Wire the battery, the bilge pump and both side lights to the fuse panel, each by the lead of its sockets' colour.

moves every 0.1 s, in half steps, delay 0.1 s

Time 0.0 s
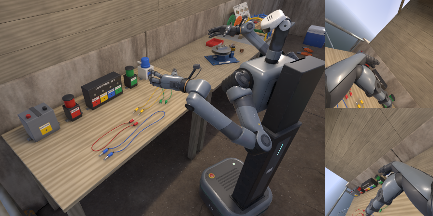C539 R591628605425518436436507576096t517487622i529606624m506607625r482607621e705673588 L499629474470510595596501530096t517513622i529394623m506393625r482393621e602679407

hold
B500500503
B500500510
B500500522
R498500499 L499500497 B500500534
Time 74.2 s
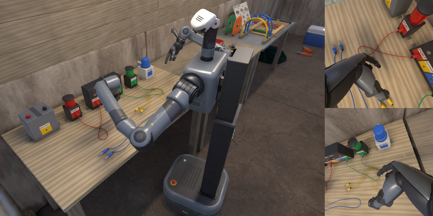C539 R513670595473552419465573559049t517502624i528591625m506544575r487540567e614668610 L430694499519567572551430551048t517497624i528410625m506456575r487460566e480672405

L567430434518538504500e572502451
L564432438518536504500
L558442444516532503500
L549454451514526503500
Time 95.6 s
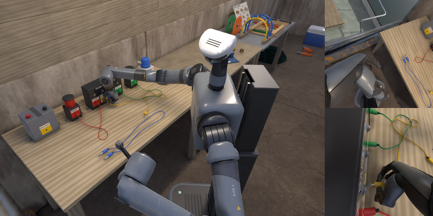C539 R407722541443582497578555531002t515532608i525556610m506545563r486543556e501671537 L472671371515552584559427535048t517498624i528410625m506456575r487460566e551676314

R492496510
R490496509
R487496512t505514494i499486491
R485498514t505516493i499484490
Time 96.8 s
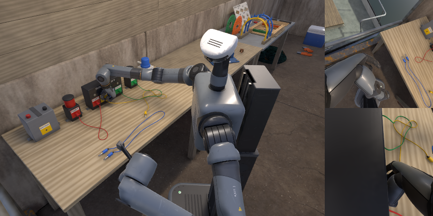C539 R402721546445583498580554526000t509537605i525557609m506545564r486543556e494666532 L473670371515552584559427535048t517498624i528410625m506456575r487460566e551676314

R482498515
hold
hold
hold
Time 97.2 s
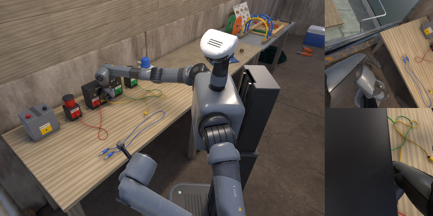C539 R401721546445583498580554526000t509537605i525557609m506545564r486543556e492664531 L473670370515552584559427535048t517498624i528410625m506456575r487460566e551676314

R496500505
R505500498t511519490i498477484
R506500496t510513494i499484489m500499502r500499502
Rt509502499i500497496m500500506r500497506
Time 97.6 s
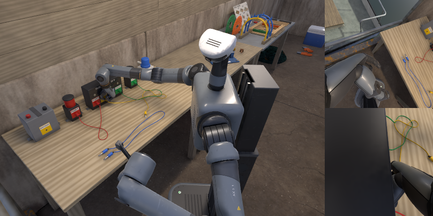C539 R401721546444583498580554526000t510536605i525556609m506545564r486543556e494666532 L472671371515552584559427535048t517498624i528410625m506456575r487460566e551676314

Rt507494502i501507499m500499510r500499507
Rt507493502i501508499m500500509r500499508
Rt506493502i501507500r500500506
Rt505494501r500499505
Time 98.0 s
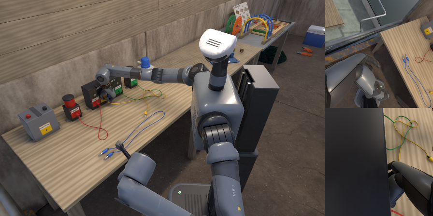C539 R402721545445583498580554527005t515532607i525563608m506544573r487541565e495666532 L472671371515552584559427535048t517498624i528410625m506456575r487460566e551676314

Rt505494501i500501500m500500502r500500502
Rt506494501i500499500
Rt506494502r500500499
hold
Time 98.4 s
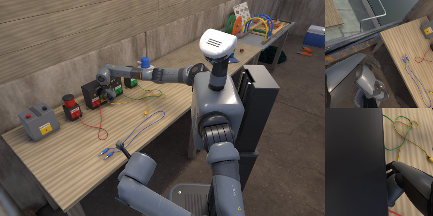C539 R403721545445583498580554527007t516530606i526565609m506544575r487540568e495666533 L472671371515552584559427535048t517498624i528410625m506456575r487460566e551676314

Rt506494502
hold
R496500505t506494502
R504498499t506494502
R516496491t506494502
R529494485500498500500
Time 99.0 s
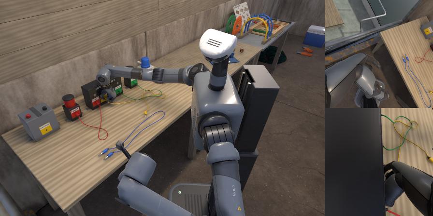C539 R403721545444583498579554528009t518528607i526564609m506544575r487540567e496667534 L472671371515552584559427535048t517498624i528410625m506456575r487460566e551676314

R541492478502490501500t501496501i500502501
R546490478505474504500t496501499i500502500m500500499e553526536
R543490479509462505500t495502499i500502500
R542492483513454506500t496503499
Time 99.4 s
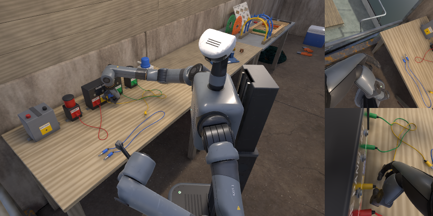C539 R411720541443582494576555536015t521523609i526566609m506544576r487540567e505671540 L472671371515552584559427535048t517498624i528410625m506456575r487460566e551676314

R541492485513452506500
R543492487513452506500
R543490487512452508500
R543490487512452508500
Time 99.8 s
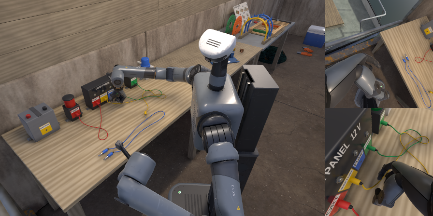C539 R420718537443580483555553564013t517526608i526566609m506544575r487540567e518671549 L472671371515552584559427535048t517498624i528410625m506456575r487460566e550676314

R543490487513452506500e562482530
R544492490513454506500
R543492492513454506500
R543490492513452506500
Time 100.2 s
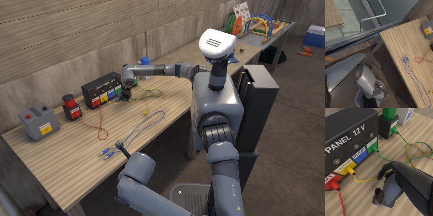C539 R430716534447579471526548584013t517526608i526566609m506544575r487540567e531667556 L472671371515552584559427535048t517498624i528410625m506456575r487460566e551676314

R543490492513452506500
R545490492512454508500
R544490494512454508500e562446515
R544490494513452506500e556444509
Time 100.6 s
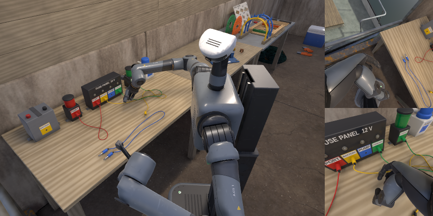C539 R439714531455580461492540591013t517526608i526566609m506544575r487540567e544657561 L472671371516552584559427535048t517498624i528410625m506456575r487460566e551676314

R544492496513452506500
R544492496512452508500
R544494494512452508500e552456497
R544496494513452506500e560486493 Le501500498
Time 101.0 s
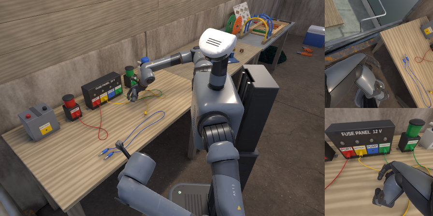C539 R449712530466582454458530585013t517526608i526566609m506544575r487540567e556644562 L472671371516552584559427535048t517498624i528410625m506456575r487460566e551676314

R546498495513454506500
R546500497514454507500
R545504499514452507500
R545508499513452506500
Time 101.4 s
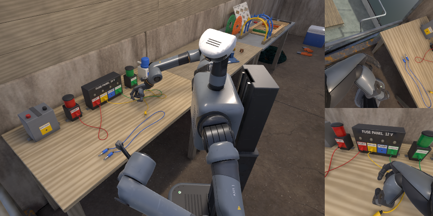C539 R459711528478585452429520568013t517526608i526566609m506544575r487540567e569643561 L472671371515552584559427535048t517498624i528410625m506456575r487460566e551676314

R542512500512454508500
R538518501512456508500
R532524500513458506500
R520526498511464506500
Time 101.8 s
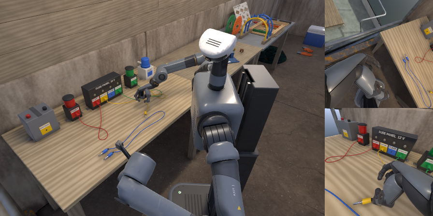C539 R468714528489588455409510541013t517526608i526566609m506544575r487540567e580646558 L472671371515552584559427535048t517498624i528410625m506456575r487460566e551676314

R510524497507470505500
R505522498506480502500e503542492
R501518498504486499500e506554489
R501510498e503540491
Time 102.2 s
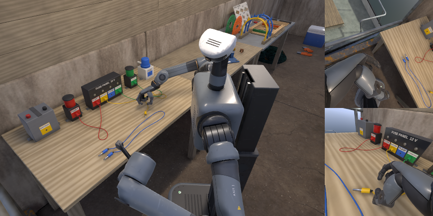C539 R472719528496591458402505521013t517526608i526566609m506544575r487540567e582653556 L472671371515552584559427535048t517498624i528410625m506456575r487460566e551676314

hold
R501500498
hold
hold
hold
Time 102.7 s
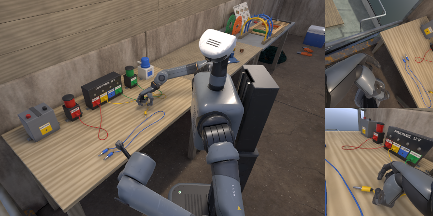C539 R472720528497591459402505518013t517526608i526566609m506544575r487540567e582658555 L472671371515552584559427535048t517498624i528410625m506456575r487460566e551676314

hold
R501506490499498502500e499494502
R503514480501496503500e500502500
R504520472501496503500
R504526470499496502500
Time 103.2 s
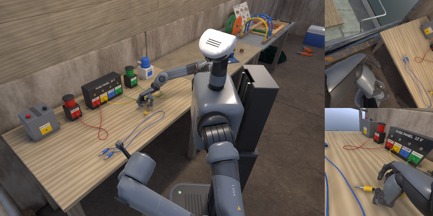C539 R472721526497591459401504516013t517526608i526566609m506544575r487540567e582658555 L472671371515552584559427535048t517498624i528410625m506456575r487460566e551676314

R502530475
R501530484500498500500
R501524492
R501518498
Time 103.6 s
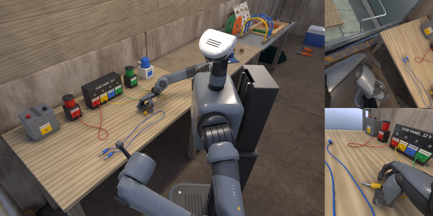C539 R472727520497591459401503514013t517526608i526566609m506544575r487540567e581660555 L472671371515552584559427535048t517498624i528410625m506456575r487460566e551676314

R500510500
hold
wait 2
R500502500
R500506500t500502500i500497500
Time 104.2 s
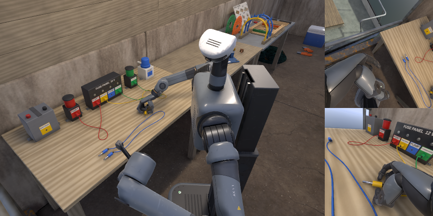C539 R472730520497591459401503514013t517526608i526566609m506544575r487540567e580661555 L472671371515552584559427535048t517498624i528410625m506456575r487460566e551676314

R500506500t500504500i500495500
Rt500504500
Ri500495500
Rt500503500i500495500
